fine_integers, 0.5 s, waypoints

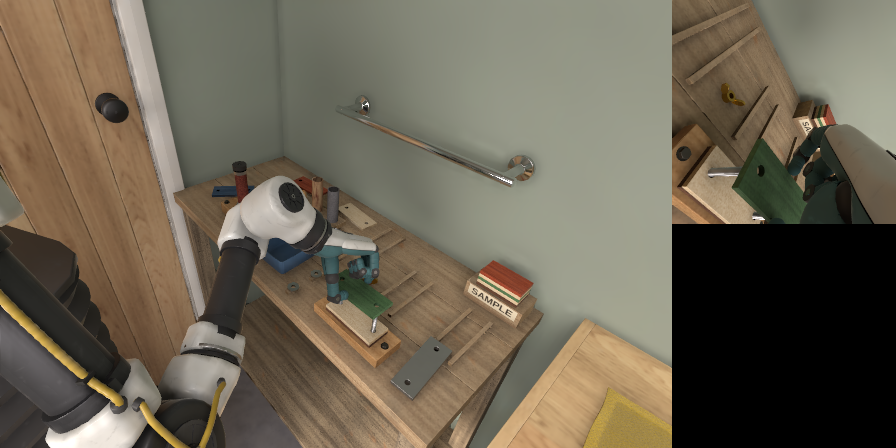R 355 -457 95, -22 -41 -89, 87 -49 1, 27, tips 16 19 107, 17 75 108, 6 45 63, -10 43 57, -22 41 52. Base. Camera -97 -553 572, 77 24 -59, 33 -94 4
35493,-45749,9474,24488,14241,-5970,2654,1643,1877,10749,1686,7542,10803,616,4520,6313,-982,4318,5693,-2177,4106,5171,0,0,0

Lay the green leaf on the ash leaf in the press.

35476,-45734,8702,24750,14264,-5714,1146,1758,3561,10235,1915,5936,10191,616,4522,6305,-990,4338,5679,-2147,4107,5169,4,-4,0
